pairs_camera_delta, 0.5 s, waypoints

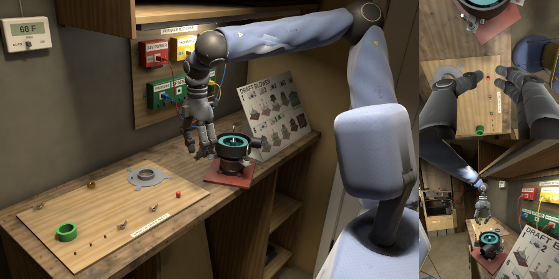R -41 33 1109, -3 91 42, 64 33 -69, 23, tips 0 -23 176, 15 22 178, -15 23 178. Base. Camera 654, 4 -91 -42

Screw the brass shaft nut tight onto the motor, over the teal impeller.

position x=-167 y=+79 z=-20 rotation rx=+0.1 ry=-7.8 rz=-2.6 grip=+1 index index_x=+0 index_y=+0 index_z=+0 middle middle_x=+0 middle_y=-1 middle_z=+0 | base forward=+0 left=+0 turn_left=+0.0
